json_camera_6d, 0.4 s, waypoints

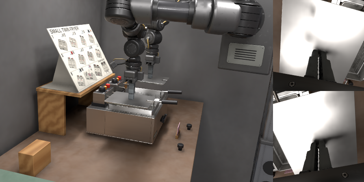R 75 -82 1570, -7 95 29, 29 -26 92, 5. L -22 23 1227, -7 95 29, 25 -26 93, 5. Base. Camera 1378, 6 -96 -29
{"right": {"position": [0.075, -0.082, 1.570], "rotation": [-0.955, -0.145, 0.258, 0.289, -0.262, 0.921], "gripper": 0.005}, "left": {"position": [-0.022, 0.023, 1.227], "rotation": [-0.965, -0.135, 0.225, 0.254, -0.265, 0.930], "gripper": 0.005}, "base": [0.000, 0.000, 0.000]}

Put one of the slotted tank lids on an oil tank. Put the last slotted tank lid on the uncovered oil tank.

{"right": {"position": [0.056, -0.069, 1.485], "rotation": [-0.961, -0.137, 0.240, 0.269, -0.264, 0.926], "gripper": 0.000}, "left": {"position": [0.007, -0.017, 1.307], "rotation": [-0.963, -0.134, 0.234, 0.263, -0.263, 0.928], "gripper": 0.000}, "base": [0.000, 0.000, 0.000]}
